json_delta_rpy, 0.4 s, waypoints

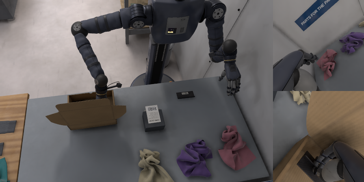R 456 -482 81, 0 -17 -99, 100 2 -1, 0, tips 15 39 124, 21 53 125, 4 51 125, -12 47 120, -28 49 109. L 470 219 253, 26 0 -97, -97 0 -26, 96, tips 15 12 123, 21 -106 124, 4 -106 125, -13 -107 122, -28 -104 102. Base. Camera 956 -385 1196, -48 10 -87, 15 99 3

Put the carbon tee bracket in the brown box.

{"right": {"position": {"x": 3.7, "y": 1.1, "z": -5.9}, "rotation": {"roll": -0.3, "pitch": -0.2, "yaw": 0.1}, "thumb": {"thumb_x": -1.0, "thumb_y": 11.0, "thumb_z": -4.0}, "index": {"index_x": -1.2, "index_y": -7.1, "index_z": -3.0}, "middle": {"middle_x": 1.0, "middle_y": -6.0, "middle_z": -3.0}, "ring": {"ring_x": 0.1, "ring_y": 0.7, "ring_z": 0.8}, "little": {"little_x": 0.2, "little_y": 0.7, "little_z": 0.0}}, "left": {"position": {"x": 0.0, "y": 1.0, "z": -0.4}}, "base": {"forward": -0.1, "left": 0.0, "turn_left": 0.0}}
